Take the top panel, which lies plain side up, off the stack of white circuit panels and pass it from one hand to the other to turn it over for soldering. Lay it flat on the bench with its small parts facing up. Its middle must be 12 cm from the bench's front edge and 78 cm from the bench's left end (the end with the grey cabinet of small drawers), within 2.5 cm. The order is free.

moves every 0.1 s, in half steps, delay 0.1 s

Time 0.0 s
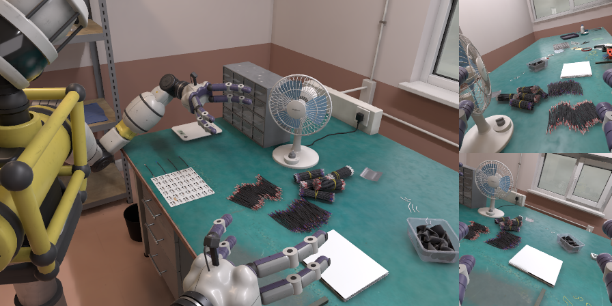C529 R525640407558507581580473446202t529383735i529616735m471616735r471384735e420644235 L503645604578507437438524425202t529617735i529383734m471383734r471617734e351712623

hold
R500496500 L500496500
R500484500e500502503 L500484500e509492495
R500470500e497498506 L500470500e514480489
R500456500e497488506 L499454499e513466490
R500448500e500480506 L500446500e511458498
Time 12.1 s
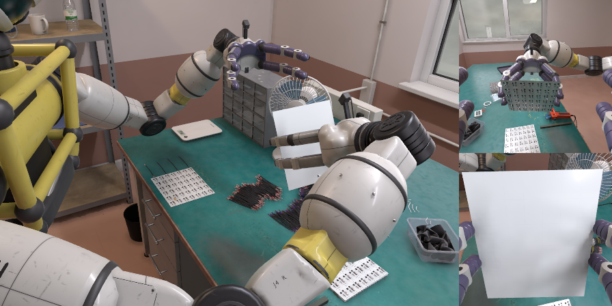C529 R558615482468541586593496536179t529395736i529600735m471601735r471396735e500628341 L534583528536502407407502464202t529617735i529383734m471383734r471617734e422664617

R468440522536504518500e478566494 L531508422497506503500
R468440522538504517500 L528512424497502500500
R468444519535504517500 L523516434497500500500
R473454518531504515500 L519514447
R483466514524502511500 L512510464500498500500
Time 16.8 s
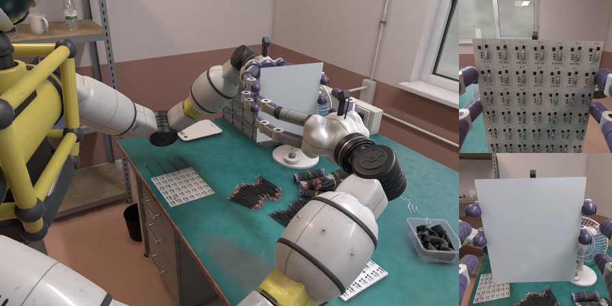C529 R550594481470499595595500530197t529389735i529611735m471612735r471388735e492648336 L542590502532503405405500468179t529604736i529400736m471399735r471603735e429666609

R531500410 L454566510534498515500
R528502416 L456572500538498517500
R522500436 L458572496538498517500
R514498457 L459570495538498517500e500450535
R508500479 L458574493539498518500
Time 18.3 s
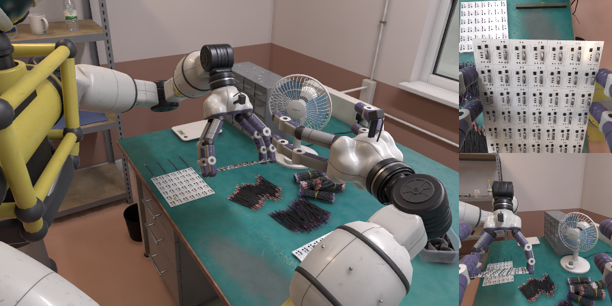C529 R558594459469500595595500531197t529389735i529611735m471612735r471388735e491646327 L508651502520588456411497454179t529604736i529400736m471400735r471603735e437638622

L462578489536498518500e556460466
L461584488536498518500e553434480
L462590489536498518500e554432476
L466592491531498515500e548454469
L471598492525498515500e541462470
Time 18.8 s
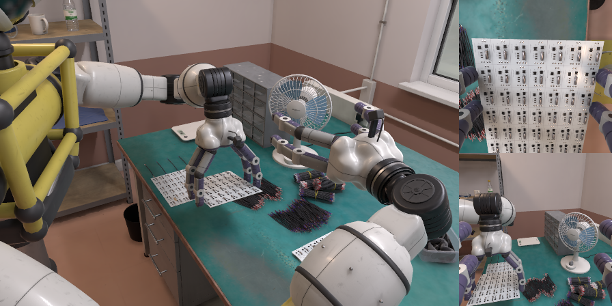C529 R558594459469499595595500531197t529389735i529611735m471612735r471388735e491646327 L498675501507599488413500450179t529604736i529400736m471400735r471604735e450626614

L480596497517498509500e520490481
L490596498507500504500e499522493
L494590500
L499570501
L500546500
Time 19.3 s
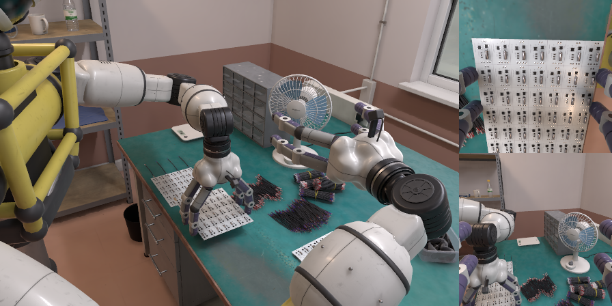C529 R558594459469500595595500531197t529389735i529611735m471612735r471388735e491646327 L494700501501600500414501449179t529604736i529400736m471400735r471604735e452630611

L500530500
L500516500
hold
hold
hold
L500500500500500500500
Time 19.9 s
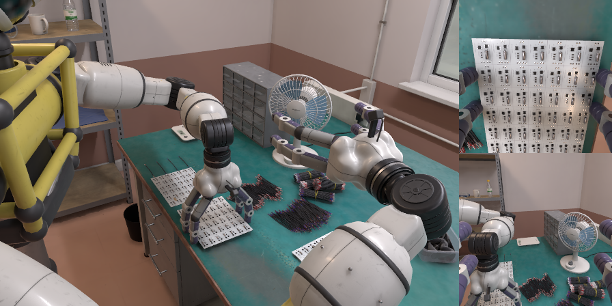C529 R558594459469500595595500531197t529389735i529611735m471612735r471388735e491646327 L494705501501600499414500449179t529604736i529400736m471400735r471604735e451632611

hold
hold
hold
Lt500495501i500511502m500511502r500488502
Lt500499500i500502500m500502500r500498500
Lt500502500i500498500m500498500r500502500
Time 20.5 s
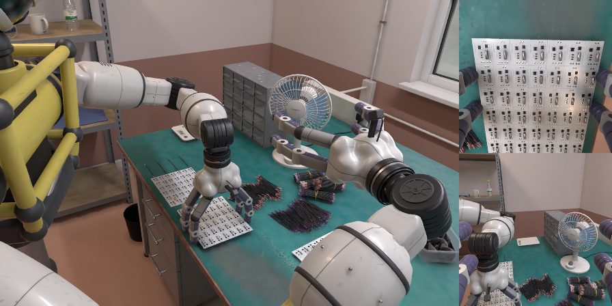C529 R558594459469500595595500531197t529389735i529611735m471612735r471388735e491646327 L494705501501600499414500449179t529605736i529400736m471399735r471604735e451632611

Lt500503500i500496500m500496500r500503500
Lt500507500i500492501m500492501r500507501
Lt500506499i500492500m500492500r500505500
Lt500503499i500495499
Lt500500499
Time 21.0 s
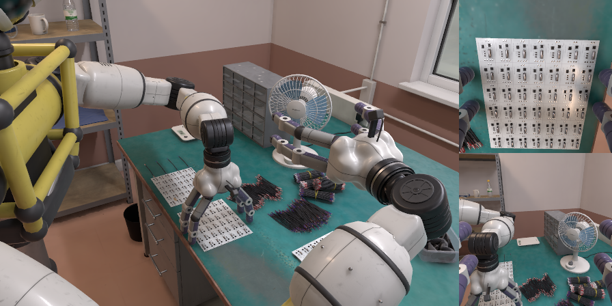C529 R558594459469500595595500531197t529389735i529611735m471612735r471388735e491646327 L494705501501600499414500449197t529612735i529390736m471390735r471611735e451632611

L500496500
L500486500
L500468500499500499500
L499442501496500498500
L494424508490500495500
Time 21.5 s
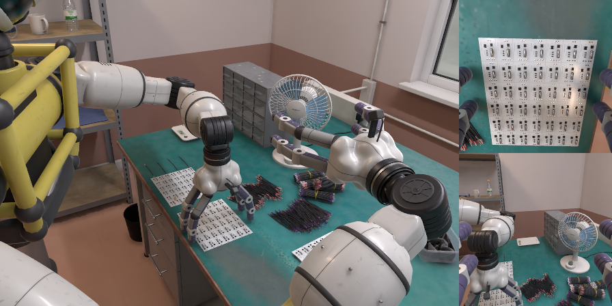C529 R558594459469500595595500531197t529389735i529611735m471612735r471388735e491646327 L494701501502600498414501449197t529612734i529389735m471389735r471611735e451629612

L488418522482500490500
R499500501 L481424535474500486500
L476436539468500483500
L478448538468500483500
L481456535469500485500
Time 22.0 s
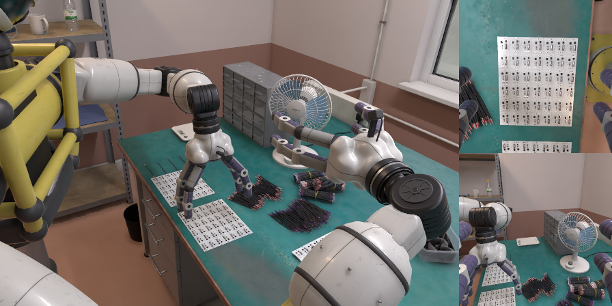C529 R558594459470500595595500530197t529389735i529611735m471612735r471388735e491646327 L490681507514597479414501449197t529612734i529389735m471389735r471611734e430623633

L485464528473500489500
L488476519482500492500
L494486511489500494500
hold
hold
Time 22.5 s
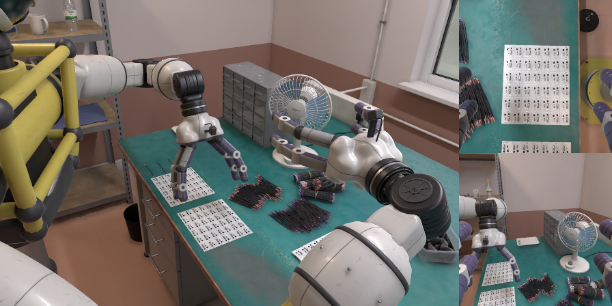C529 R558594459469500595595500531197t529389735i529611735m471612735r471388735e491646327 L488673512523590463414501449197t529612734i529389735m471389735r471611734e412621644

hold
hold
L499500501
hold
hold
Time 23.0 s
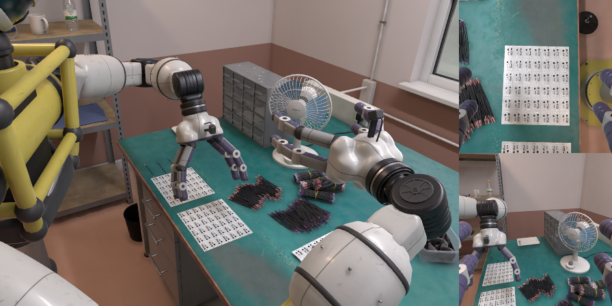C529 R558594459469500595595500531197t529389735i529611735m471612735r471388735e491646327 L488673512523590463414501449197t529612734i529389735m471389735r471611734e412621644

hold
hold
hold
hold
hold
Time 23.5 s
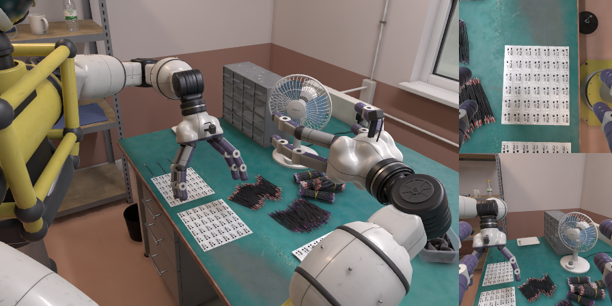C529 R558594459469500595595500531197t529389735i529611735m471612735r471388735e491646327 L488673512523590463414501449197t529612734i529389735m471389735r471611734e412621644

hold
hold
hold
hold
hold
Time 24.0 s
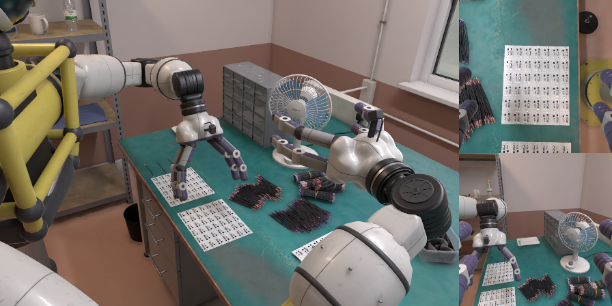C529 R558594459469500595595500531197t529389735i529611735m471612735r471388735e491646327 L488673512523590463414501449197t529612734i529389735m471389735r471611734e412621644

done
